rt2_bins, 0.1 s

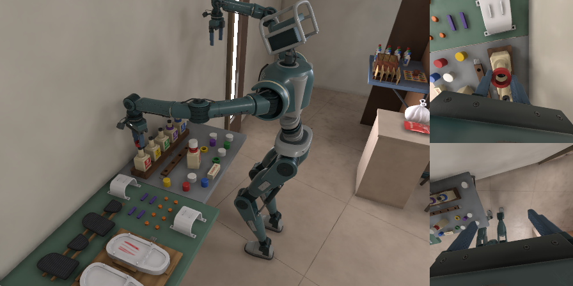R 505 -237 463, 0 0 -100, 0 -100 0, 110. L 563 491 182, 1 0 -100, 93 -37 0, 39. Base. Camera -225 1368 985, 34 -74 -58, -91 -42 1

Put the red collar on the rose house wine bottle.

0 128 128 128 128 128 128 0 128 128 121 128 128 128 173 128 128 128
